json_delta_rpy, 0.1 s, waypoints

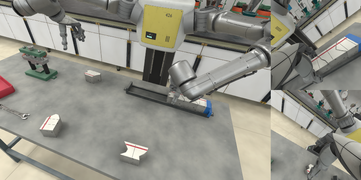R 448 -367 209, 0 0 -100, -100 6 0, 104, tips 9 -10 133, 26 112 135, 7 113 135, -11 43 73. L 436 192 43, 0 0 -100, 100 3 0, 70, tips 12 -7 134, 25 -94 135, 7 -94 135, -11 -44 71. Base. Camera 1003 157 520, -72 -22 -65, -35 93 7

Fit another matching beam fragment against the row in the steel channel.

{"right": {"position": {"x": 0.2, "y": -0.2, "z": -0.1}, "rotation": {"roll": 0.0, "pitch": 0.0, "yaw": -0.6}, "thumb": {"thumb_x": 0.0, "thumb_y": 0.1, "thumb_z": 0.1}, "index": {"index_x": -0.9, "index_y": 0.0, "index_z": 0.0}, "ring": {"ring_x": 0.4, "ring_y": -0.5, "ring_z": -2.1}}, "left": {"position": {"x": 0.2, "y": 0.0, "z": 0.6}, "rotation": {"roll": 0.0, "pitch": -0.2, "yaw": -0.1}, "thumb": {"thumb_x": -0.3, "thumb_y": -0.1, "thumb_z": 0.0}, "index": {"index_x": 0.0, "index_y": -0.2, "index_z": 0.0}, "middle": {"middle_x": 0.0, "middle_y": -0.2, "middle_z": 0.0}, "ring": {"ring_x": 0.0, "ring_y": -0.1, "ring_z": -0.2}}, "base": {"forward": -0.1, "left": 0.0, "turn_left": 0.0}}
